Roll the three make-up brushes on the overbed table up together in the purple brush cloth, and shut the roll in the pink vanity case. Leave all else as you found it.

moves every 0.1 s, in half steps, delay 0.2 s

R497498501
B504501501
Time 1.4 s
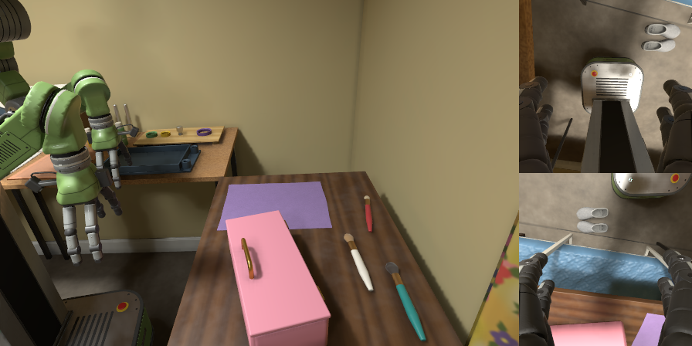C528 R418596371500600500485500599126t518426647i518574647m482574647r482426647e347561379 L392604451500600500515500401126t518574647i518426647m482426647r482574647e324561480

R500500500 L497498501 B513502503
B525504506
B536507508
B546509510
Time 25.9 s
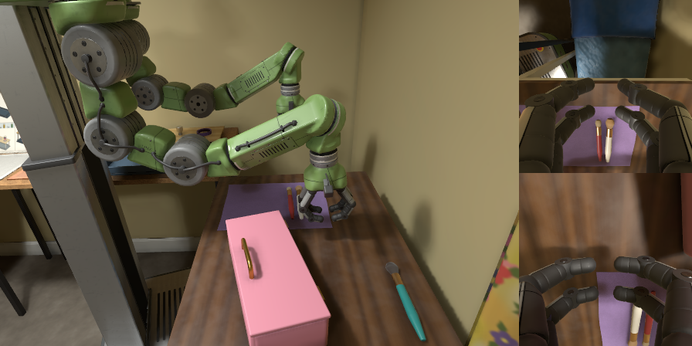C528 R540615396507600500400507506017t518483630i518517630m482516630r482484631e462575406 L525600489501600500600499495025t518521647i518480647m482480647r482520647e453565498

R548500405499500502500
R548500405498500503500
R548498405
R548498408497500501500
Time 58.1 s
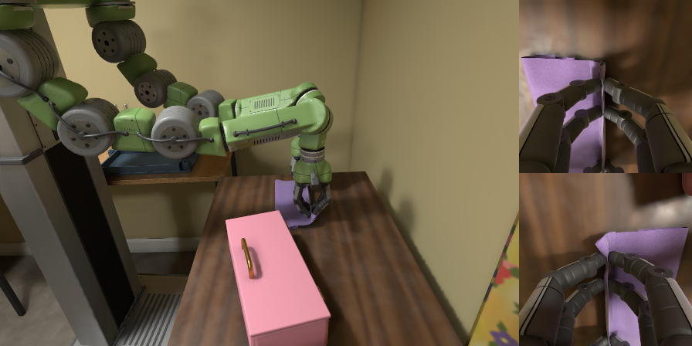C528 R532622418500600500400500505000t518495647i518510646m482507646r482492647e455558407 L534622455500600500600500495000t518504647i518489647m482490646r482505646e460566478

Rt500517489i500474485m500475484r500527483 Lt500483489i500528484m500526485r500476485
Rt500499497i500494496m500496496r500505495 Lt500502496i500507495m500506495r500498496
Rt500486500i500510500m500512500r500489499 Lt500515500i500492500m500491500r500514501
Rt500485500i500514501m500514501r500486500 Lt500517500i500488500m500488500r500517501
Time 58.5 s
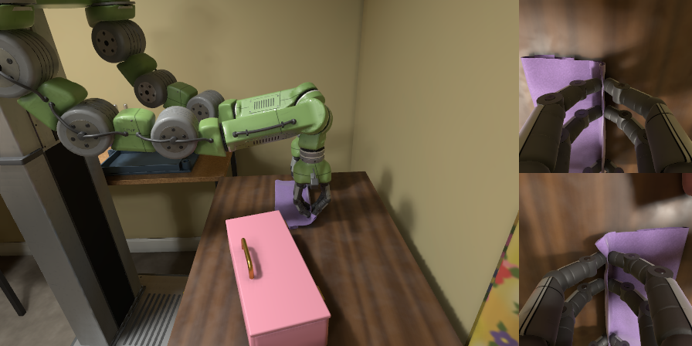C528 R532622418500600500400500505000t518495647i518509646m482507646r482492647e455558407 L534622455500600500600500495000t518504647i518489647m482490647r482505646e460566478

Rt500487501i500514502m500515501r500485501 Lt500514501i500487502m500487501r500517502
Rt500495500i500506501m500506501r500493501 L497498501t500505500i500494501m500494501r500507501
hold
R497496501t500501500r500501500 L497496501r500499500
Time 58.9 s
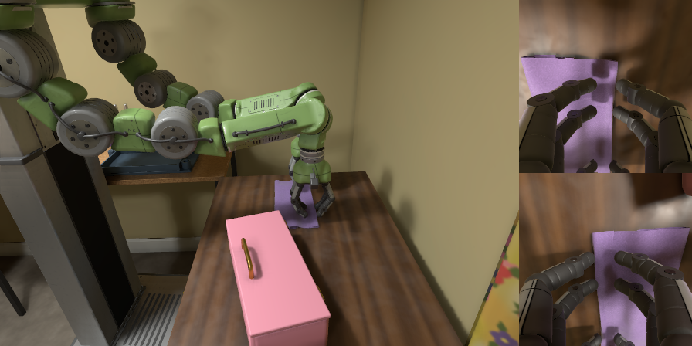C528 R532622418500600500400500505021t518481646i518518646m482518646r482483646e455559407 L534622456500600500600500495021t518519646i518482646m482482646r482517646e460566478

R503484499r500501500 L504484500t500499500m500501500
R507470500 L509470501
R504454500 L504454500
R496444500 L494444499
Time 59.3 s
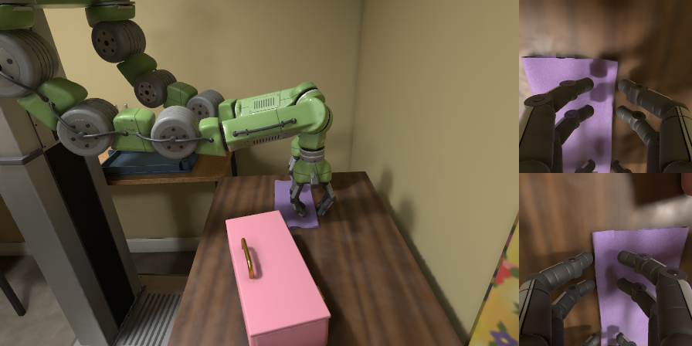C528 R532621418500600500400500505027t518479646i518522647m482521647r482479646e455558407 L534621456500600500600500495027t518522646i518479647m482478647r482522647e460566478

R491444499 L488442500
R488452500 L488452500
R491472499 L493472500
R496490500
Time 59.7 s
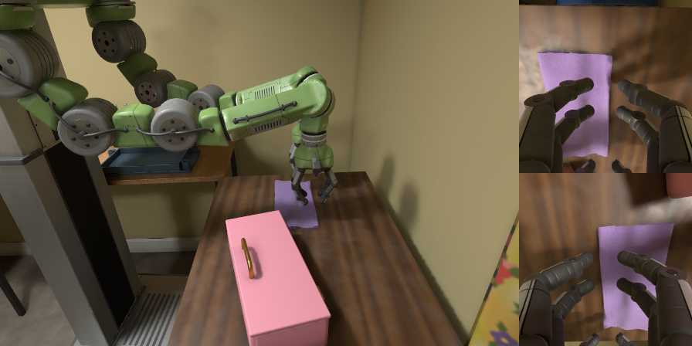C528 R533610418501600500400501505027t518479646i518522647m482521647r482479646e456554407 L534610456500600500600500495026t518521646i518479647m482479647r482521647e461562478

hold
hold
R486486485500498500500i500499500m500498499r500501500 L491494504
R469474466500494500500m500499500 L484490507
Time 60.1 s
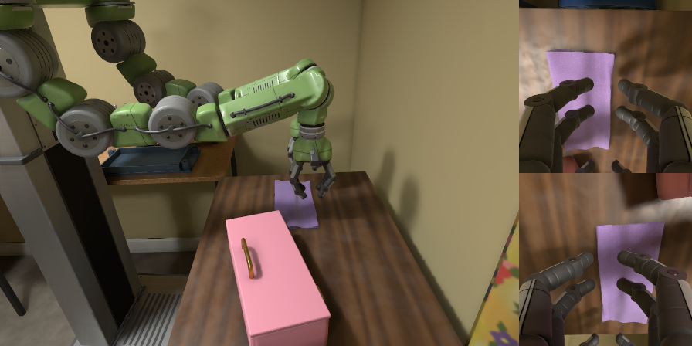C528 R532607418500600500400500505027t518479646i518522647m482521647r482479646e455553407 L534607456500600500600500495026t518521646i518479647m482479647r482521647e461560477

R455464446500492500500 L481488510
R445458431500492500500 L478486510
R439458421499490502500 L477486512
R435462416499488502500 L473486515
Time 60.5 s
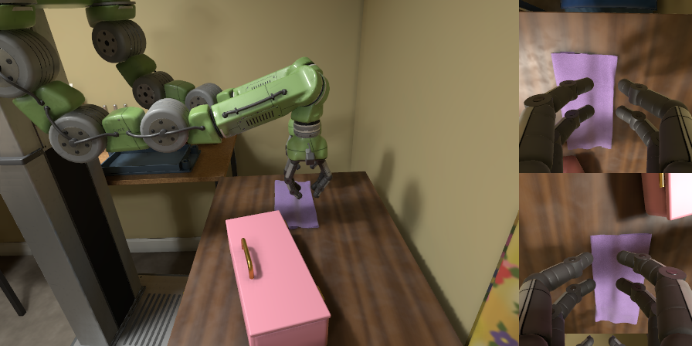C528 R527603412501600500400501501026t518479646i518521647m482520647r482480646e450553404 L532606457500600500600500495026t518521646i518479647m482479647r482521647e459561478

R433468415499488502500 L472484516
R432474414499488502500 L469482517
R431482412499488502500 L469480517
R429488411499490502500 L469482517
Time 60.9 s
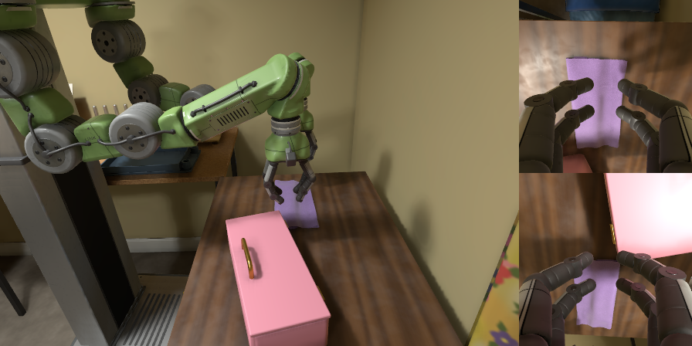C528 R514595394501600500400501493026t518479646i518521647m482520647r482480646e439553397 L526603460500600500600500495026t518521646i518479647m482479647r482521647e455562480

R429492411498490503500e456502472 L473486515
R431492412498488503500e462510474 L476488514
R437494417499490502500e468514475 L481488512
R443496426499492502500e474512478 L484490512
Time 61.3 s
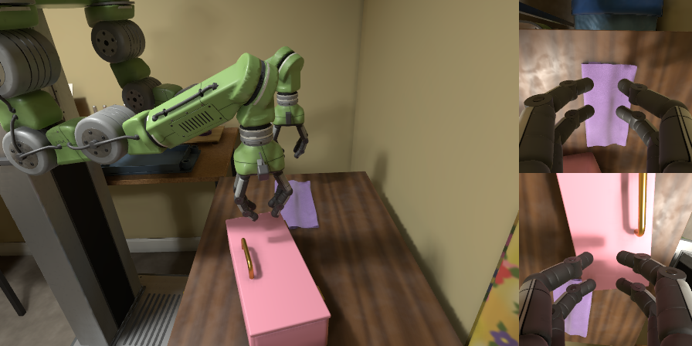C528 R500592376501600500401501485026t518479646i518521647m482520647r482480646e427552390 L520599463500600500600500495026t518521646i518479647m482479647r482521647e450562482

R454496444499492502500e482508483 L486492508
R468496463 L489494507
R483498481 L493496505
hold
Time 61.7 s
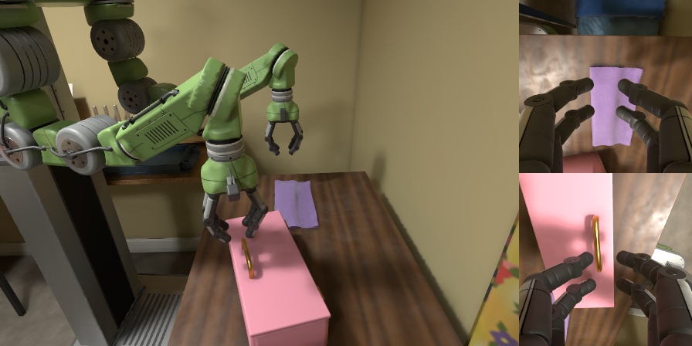C528 R488590360501600500402501479026t518479646i518521647m482520647r482480646e420555386 L517597465500600500600500495026t518521646i518479647m482479647r482521647e447561484

hold
hold
hold
hold
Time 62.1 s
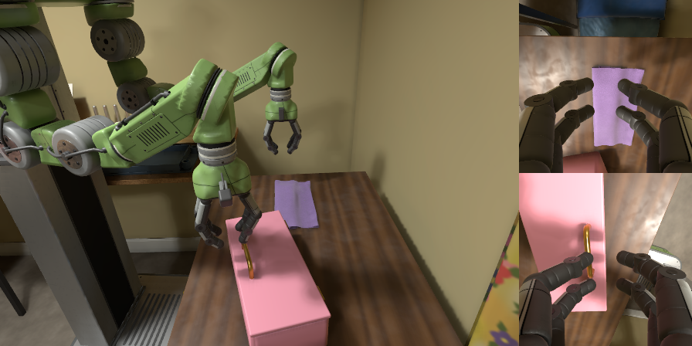C528 R486590357500600500402500478026t518479646i518521647m482520647r482480646e419555385 L516597466500600500600500495026t518521646i518479647m482479647r482521647e446560484

R496498502
hold
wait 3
L499500502503500499500
L500502504505502496500
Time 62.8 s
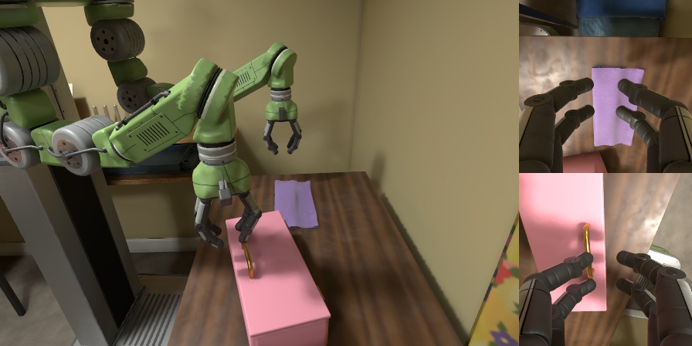C528 R486590358500600500402500478026t518479646i518521647m482520647r482480646e419555385 L516597465500600500600500495026t518521646i518479647m482479647r482521647e446560484

L500504507508504493500
L502506508512506491500
L506508510517506487500
L510508510519508483500e484518488
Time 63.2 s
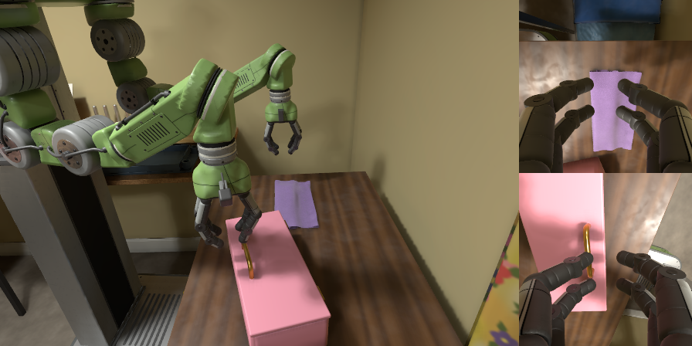C528 R486590358500600500402500478026t518479646i518521647m482520647r482480646e419555385 L517598466503600505600497493026t518521646i518479647m482479647r482521647e445561483

L513504510522510478500e478516490
L514500508524510475500e473518491
L518496506524512470500
L522488501526516467500
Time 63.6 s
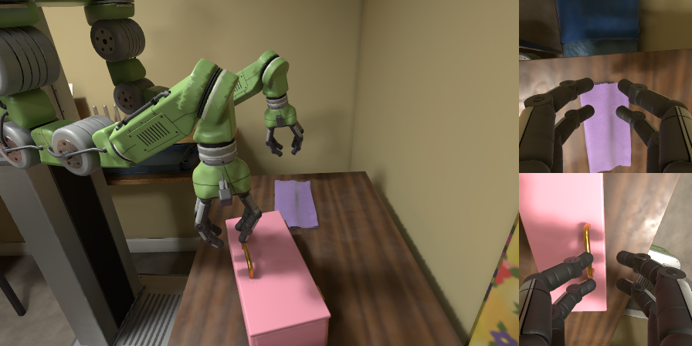C528 R486590358500600500402500478026t518479646i518521647m482520647r482480646e419555385 L520599469517597519598485486026t518521646i518479647m482479647r482521647e442565482

L525480496526518462500
L525470489525518457500e459528495
L524460479525520452500e452526500
L521448468523524448500
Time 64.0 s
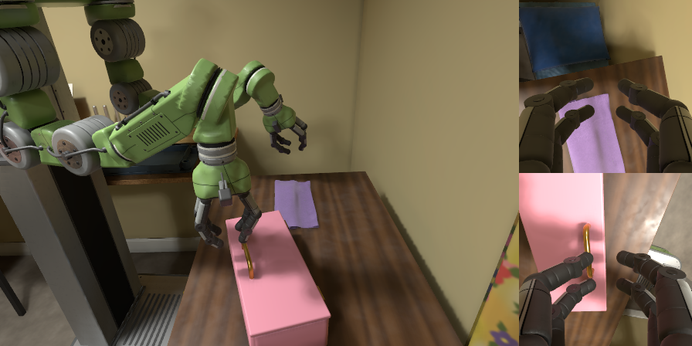C528 R486590357500600500402500478026t518479646i518521647m482520647r482480646e419555385 L526596469544584532589465470026t518521646i518479647m482479647r482521647e435571479

L515436458520528445500
L507424448517530443500
L499418442513532441500
L493416440510532439500
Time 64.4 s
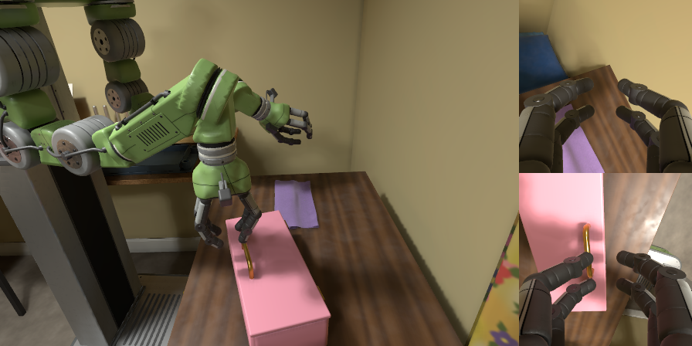C528 R486590357500600500402500478026t518479646i518521647m482520647r482480646e419555385 L531585462573560534568445451026t518521646i518479647m482479647r482521647e425577480

L485418443505534438500
L480424447501534443500e454524531
L478436455498534448500e458520533
L477454464496536451500
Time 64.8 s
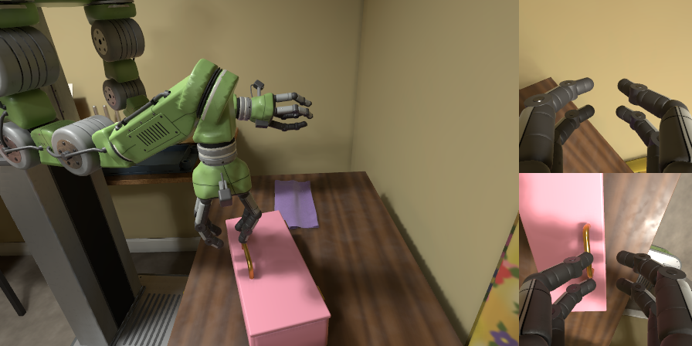C528 R486590357500600500402500478026t518479646i518521647m482520647r482480646e419555385 L531567449596520517526429435026t518521646i518479647m482479647r482521647e415584483

L478474474494536458500
L479492481494538466500
L479510484494540474500
L473524482498542480500
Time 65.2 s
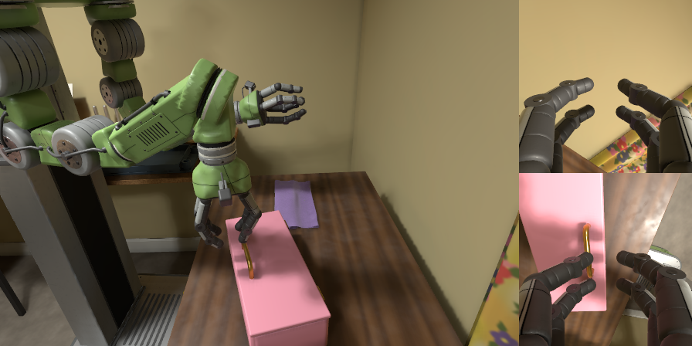C528 R486590357500600500402500478026t518479646i518521647m482520647r482480646e419555385 L526555439598483489480425437026t518521646i518479647m482479647r482521647e407589490

L467534477504542486500
L461538468509544492500
L456540461518544492500e477498512
L450542455526542492500e484504507
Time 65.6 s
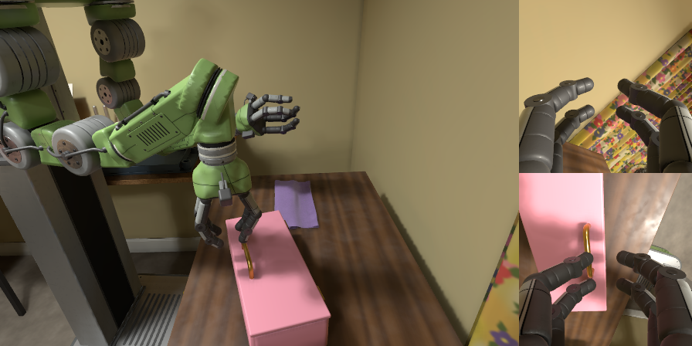C528 R486590358500600500402500478026t518479646i518521647m482520647r482480646e419555385 L521559434589472464455428447026t518521646i518479647m482479647r482521647e400593495

L447546451534540489500
L446546450537540487500
L445548452542538483500
L447552456546536480500
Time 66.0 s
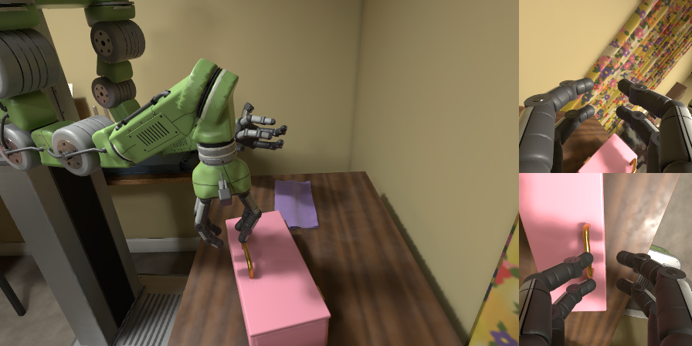C528 R486590358500600500402500478026t518479646i518521647m482520647r482480646e419555385 L509570422569478431434443452026t518521646i518479647m482479647r482521647e396593498

L450554462548534481500
L452554470545532482500
L456554480543528481500
L462552490540526482500
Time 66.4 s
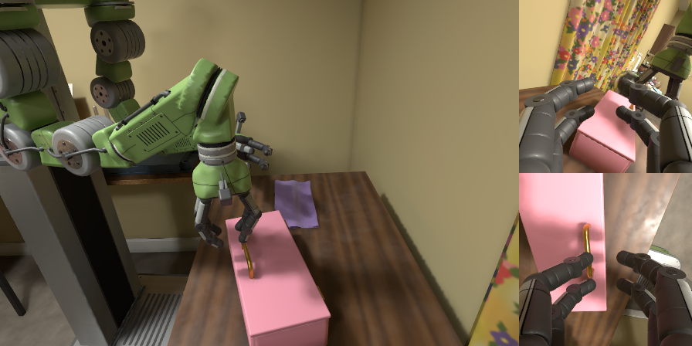C528 R486590358500600500402500478026t518479646i518521647m482520647r482480646e419555385 L497582413547497412416467456026t518521646i518479647m482479647r482521647e396593497

L466550494536524486500
L472546500532522488500
L475540504528520491500
L480534507523516492500
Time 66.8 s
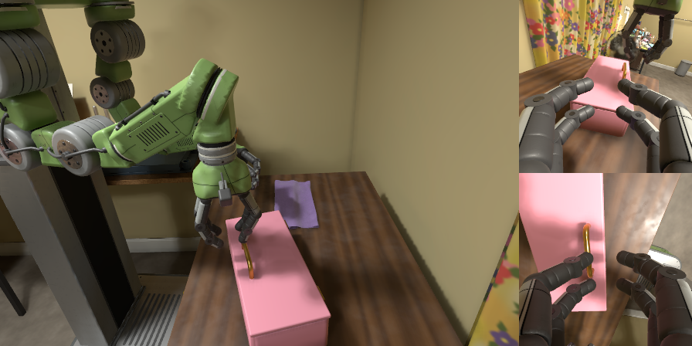C528 R486590358500600500402500478026t518479646i518521647m482520647r482480646e419555385 L489594410531518407406488466026t518521646i518479647m482479647r482521647e398592497

L484528507519512495500
L487520506515508495500
L493512505509506496500
hold
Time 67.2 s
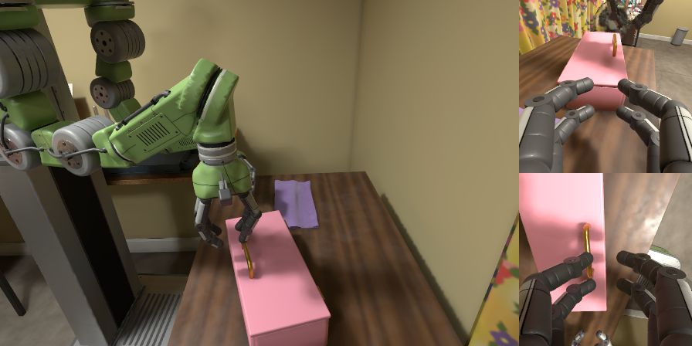C528 R486590358500600500402500478026t518479646i518521647m482520647r482480646e419555385 L485602411523532408403498476026t518521646i518479647m482479647r482521647e399592496

L497500501
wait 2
L499498502
Lt500503501i500497501m500497501r500503501
Lt500522504i500478503m500478503r500522503
Lt500551499i500449498m500448498r500551498
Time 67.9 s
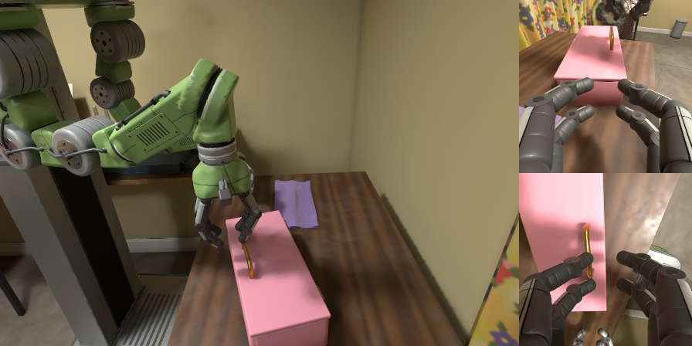C528 R486590358500600500402500478026t518479646i518521647m482520647r482480646e419555385 L484603412521534408403500477026t518521646i518479647m482479647r482521647e399592496

Lt500565487i500436488m500436488r500564488
Lt500552480i500445481m500445481r500555481
Lt500530481i500465481m500465481r500535481
Lt500512490
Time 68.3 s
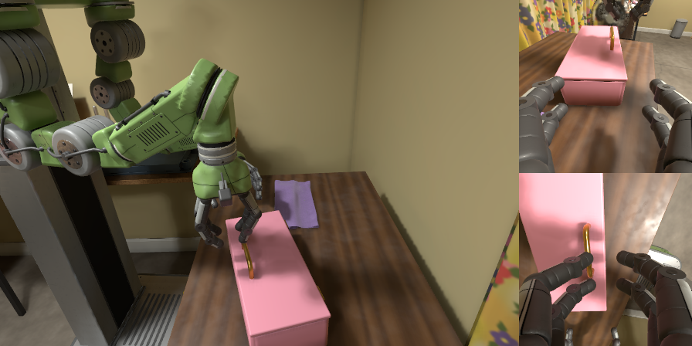C528 R486590358500600500402500478026t518479646i518521647m482520647r482480646e419555385 L484603412521534408403500477122t518571646i518433647m482433647r482567647e399592496

Lt500508494
Lt500503496r500503498
Lt500501498
hold
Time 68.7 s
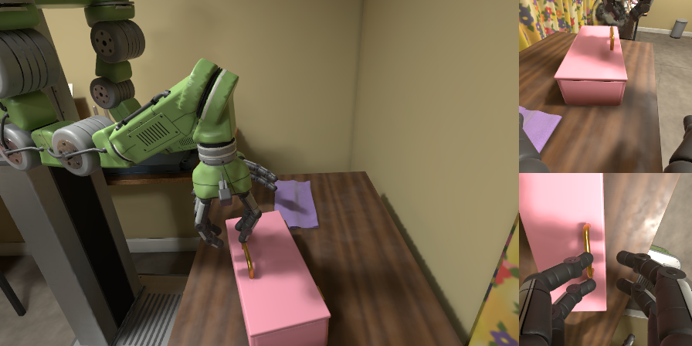C528 R486590358500600500402500478026t518479646i518521647m482520647r482480646e419555385 L484603412521534408403500477126t518600629i518399629m482399629r482599631e399592496

R502502504 L502504497t500496503i500506504m500506504r500493505
R513508505 L512514486t500490508i500512507m500512507r500487508
R522516506 L523526476502502501500t500489509i500513508m500513508r500487508
R527522506 L532536465t500494505i500505503m500505503r500491506
